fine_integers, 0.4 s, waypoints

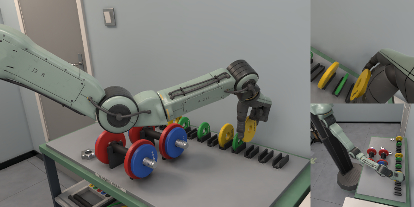R 816 170 121, -1 15 -99, 81 58 8, 54, tips 19 7 149, 20 106 150, 8 54 76, -13 51 67. Base. Camera 387 -696 554, 13 93 -33, 98 -17 -8
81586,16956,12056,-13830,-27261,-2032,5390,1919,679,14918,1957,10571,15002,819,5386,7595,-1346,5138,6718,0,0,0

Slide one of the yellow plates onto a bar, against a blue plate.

70233,15852,13851,-13788,-27227,-1991,3886,2237,5000,14201,2446,6173,14302,821,5306,7645,-1344,5142,6709,14,0,0
